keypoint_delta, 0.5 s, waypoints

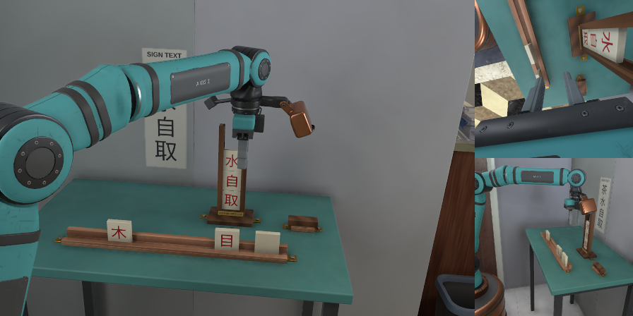R 28 395 1021, -1 100 0, 9 0 100, 33. Camera 612, 1 36 93, 100 -4 0

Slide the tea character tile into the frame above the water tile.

R563620426502501498502501499
